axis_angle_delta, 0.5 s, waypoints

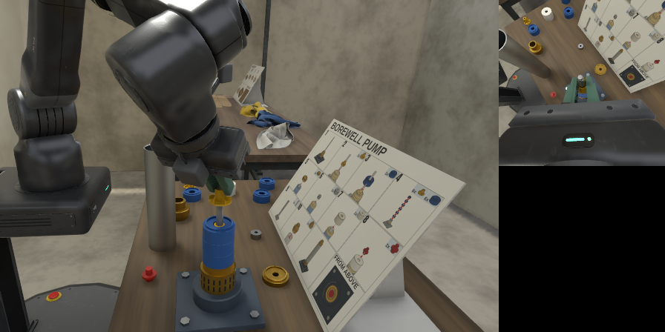R 450 -395 939, 32 56 -76, 87 -50 0, 14. Base. Camera 406 -839 1129, 18 92 -33, 98 -17 6

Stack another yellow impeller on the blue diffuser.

position: 0.0 0.0 -4.1; rotation: -0.74 -0.12 -0.66 0.1; gripper: 0.0
base: 0.0 0.0 0.0
